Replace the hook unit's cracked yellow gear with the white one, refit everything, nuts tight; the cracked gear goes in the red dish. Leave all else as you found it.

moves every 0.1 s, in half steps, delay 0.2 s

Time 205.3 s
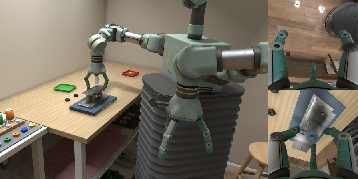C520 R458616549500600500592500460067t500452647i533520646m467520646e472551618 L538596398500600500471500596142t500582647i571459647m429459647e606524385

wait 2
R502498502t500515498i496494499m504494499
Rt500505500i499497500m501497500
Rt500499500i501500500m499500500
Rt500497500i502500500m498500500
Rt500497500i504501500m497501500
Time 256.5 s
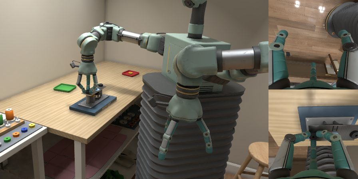C520 R449613536501600500587500549018t500483646i516508646m486509646e465548604 L538596398500600500471500596142t500582647i571459647m429459647e606524385

R502496502500642500500
R502496502500644500500
R502496502500644500500
R502496502500644500500
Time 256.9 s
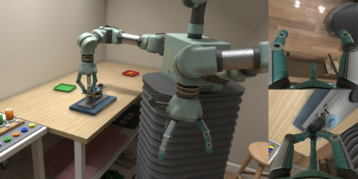C520 R449613536500600500595499470018t500483646i516508646m486509646e465553605 L538596398500600500471500596142t500582647i571459647m429459647e606524385

R502496502500642500500
R502496502500642500500
R502494502500642500500
R502496502500636500500e499520496
